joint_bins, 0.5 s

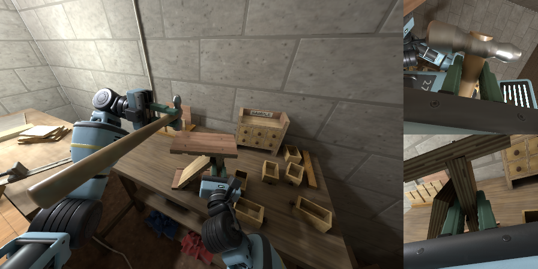R joints 39 7 -44 122 -55 -67 -122, 529 -93 974, 99 -14 -1, -14 -98 -13, 18. L joints 86 6 -12 75 113 -101 -133, 519 42 1168, -42 -91 -5, 5 -8 100, 24. Torso joints 408. Base. Head -4 34. Camera 199 -10 1332, 82 -6 -57, -7 -100 0

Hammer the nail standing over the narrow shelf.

128 128 128 129 128 128 127 0 130 129 126 130 130 131 131 0 127 128 128 128 128 128
